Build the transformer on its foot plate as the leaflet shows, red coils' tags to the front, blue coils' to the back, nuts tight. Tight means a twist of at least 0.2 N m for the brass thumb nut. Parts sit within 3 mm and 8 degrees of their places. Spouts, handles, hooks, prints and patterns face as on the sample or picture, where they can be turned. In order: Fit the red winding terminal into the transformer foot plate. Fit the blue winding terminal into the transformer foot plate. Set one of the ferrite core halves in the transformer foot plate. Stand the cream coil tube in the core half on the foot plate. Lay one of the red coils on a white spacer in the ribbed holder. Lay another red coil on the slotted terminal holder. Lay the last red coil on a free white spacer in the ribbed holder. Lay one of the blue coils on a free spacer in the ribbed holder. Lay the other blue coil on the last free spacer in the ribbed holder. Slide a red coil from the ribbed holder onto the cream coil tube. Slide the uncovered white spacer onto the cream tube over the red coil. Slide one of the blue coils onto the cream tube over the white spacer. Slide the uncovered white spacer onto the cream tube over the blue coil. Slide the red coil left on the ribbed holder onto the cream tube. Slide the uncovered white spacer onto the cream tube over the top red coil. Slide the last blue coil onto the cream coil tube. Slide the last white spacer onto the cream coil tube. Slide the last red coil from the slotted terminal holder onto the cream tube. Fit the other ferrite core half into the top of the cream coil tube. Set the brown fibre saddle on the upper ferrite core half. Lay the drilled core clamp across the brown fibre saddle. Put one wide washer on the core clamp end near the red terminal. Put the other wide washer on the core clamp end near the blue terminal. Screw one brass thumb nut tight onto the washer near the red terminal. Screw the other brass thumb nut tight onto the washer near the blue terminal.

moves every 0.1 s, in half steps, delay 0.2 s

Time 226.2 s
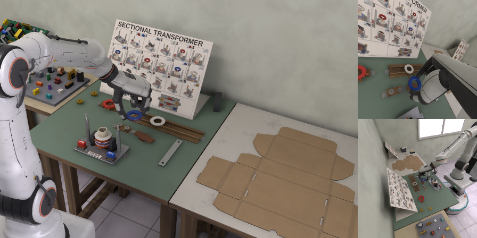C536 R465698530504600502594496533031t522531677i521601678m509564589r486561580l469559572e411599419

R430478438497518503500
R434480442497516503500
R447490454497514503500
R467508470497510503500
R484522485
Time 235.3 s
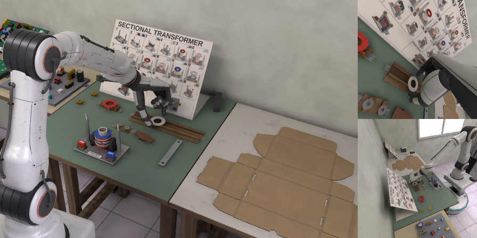C536 R488715551529594482557498582042t521523676i521610678m509562605r486557594l470555584e422603448

hold
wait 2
Rt500504500i500497500
Rt500506500i500495500
Rt500506500i500495500
Rt501505500i500495500
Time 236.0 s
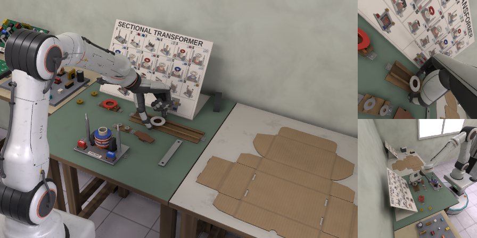C536 R488716551529594482557498582040t521524676i521609678m509562605r486557594l470555584e422603449

Rt501504500i500495500
Rt500504500i500495500
Rt499500500i500499500
Rt500504499i500495499m500500498r500501498l500501499
Rm500499495r500500496l501501496
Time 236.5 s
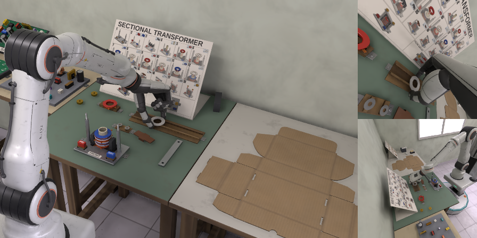C536 R488716551529594482557498582032t521530677i522604678m509562605r486557594l470555584e422603449

Rt501505499i500494499r500500496
R499500497m500500495r500500496l501501496
Rm500500496r500500496l500501497
R501498498m500500496r500500496l500501497
R501486498i501494499m500501497r499501497l500501497
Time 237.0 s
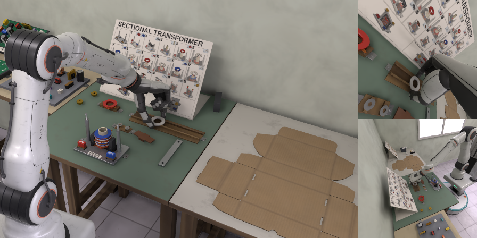C536 R488716551529594483557498582031t521531676i521604678m509561599r486557589l470557579e422603449

R500470496
R491448490m500502498r499502498
R479436481
R460438465500498500500
R443452448498496499500
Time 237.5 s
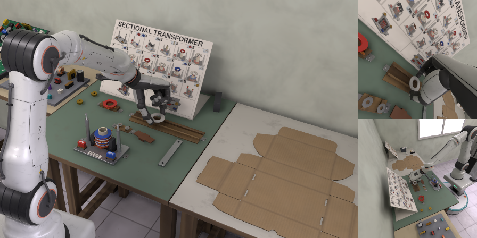C536 R487709550529594483557497582031t521530676i522603678m509563595r486558585l469558576e419601442

R430468438498494499500
R427478435
R427484433499496502500
R425484432499496504500
R425484434497496503500
